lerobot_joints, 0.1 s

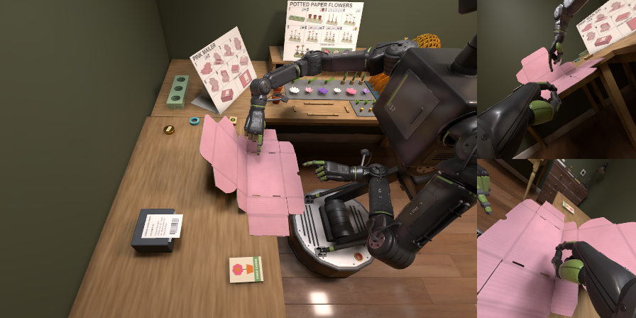R joints 63 37 -69 80 96 -61 -49, 523 -113 845, 1 3 -100, 16 99 3, 0, tips 33 78 95, 29 110 122, 5 40 64, -9 38 59, -22 37 54. L joints 31 27 -113 122 -53 -93 104, 275 0 771, 53 -24 -82, -82 10 -56, 0, tips 32 -78 95, 28 -110 121, 6 -40 64, -10 -38 59, -22 -37 55. Torso joints 406. Base. Camera 619 548 1533, -2 -63 -77, -100 0 2
{"right_j1.pos": 62.6, "right_j2.pos": 36.8, "right_j3.pos": -69.2, "right_j4.pos": 80.0, "right_j5.pos": 95.7, "right_j6.pos": -61.5, "right_j7.pos": -48.7, "right_grip.pos": 0, "right_thumb_x.pos": 33.1, "right_thumb_y.pos": 77.7, "right_thumb_z.pos": 94.9, "right_index_x.pos": 28.6, "right_index_y.pos": 110.1, "right_index_z.pos": 121.7, "right_middle_x.pos": 5.0, "right_middle_y.pos": 39.8, "right_middle_z.pos": 64.4, "right_ring_x.pos": -9.5, "right_ring_y.pos": 37.9, "right_ring_z.pos": 58.5, "right_little_x.pos": -21.8, "right_little_y.pos": 37.3, "right_little_z.pos": 54.4, "left_j1.pos": 30.9, "left_j2.pos": 27.0, "left_j3.pos": -113.0, "left_j4.pos": 121.8, "left_j5.pos": -52.5, "left_j6.pos": -93.1, "left_j7.pos": 104.0, "left_grip.pos": 0, "left_thumb_x.pos": 32.4, "left_thumb_y.pos": -77.8, "left_thumb_z.pos": 95.0, "left_index_x.pos": 28.5, "left_index_y.pos": -109.8, "left_index_z.pos": 121.1, "left_middle_x.pos": 5.6, "left_middle_y.pos": -40.4, "left_middle_z.pos": 63.8, "left_ring_x.pos": -9.8, "left_ring_y.pos": -38.0, "left_ring_z.pos": 59.1, "left_little_x.pos": -21.9, "left_little_y.pos": -37.2, "left_little_z.pos": 54.6, "t1.pos": 405.7, "forward.pos": 0.0, "left.pos": 0.0, "turn_left.pos": 0.0}

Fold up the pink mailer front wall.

{"right_j1.pos": 61.0, "right_j2.pos": 32.2, "right_j3.pos": -70.7, "right_j4.pos": 76.5, "right_j5.pos": 92.9, "right_j6.pos": -59.5, "right_j7.pos": -48.1, "right_grip.pos": 0, "right_thumb_x.pos": 33.2, "right_thumb_y.pos": 77.8, "right_thumb_z.pos": 95.0, "right_index_x.pos": 28.3, "right_index_y.pos": 109.4, "right_index_z.pos": 122.1, "right_middle_x.pos": 5.3, "right_middle_y.pos": 39.7, "right_middle_z.pos": 64.5, "right_ring_x.pos": -9.5, "right_ring_y.pos": 38.0, "right_ring_z.pos": 58.4, "right_little_x.pos": -21.6, "right_little_y.pos": 37.3, "right_little_z.pos": 54.3, "left_j1.pos": 31.0, "left_j2.pos": 27.0, "left_j3.pos": -112.8, "left_j4.pos": 122.0, "left_j5.pos": -52.2, "left_j6.pos": -93.2, "left_j7.pos": 103.7, "left_grip.pos": 0, "left_thumb_x.pos": 32.6, "left_thumb_y.pos": -77.1, "left_thumb_z.pos": 95.6, "left_index_x.pos": 28.9, "left_index_y.pos": -109.0, "left_index_z.pos": 121.5, "left_middle_x.pos": 5.5, "left_middle_y.pos": -40.5, "left_middle_z.pos": 64.1, "left_ring_x.pos": -9.9, "left_ring_y.pos": -38.0, "left_ring_z.pos": 59.1, "left_little_x.pos": -21.6, "left_little_y.pos": -36.9, "left_little_z.pos": 55.1, "t1.pos": 405.7, "forward.pos": 0.0, "left.pos": 0.0, "turn_left.pos": 0.0}
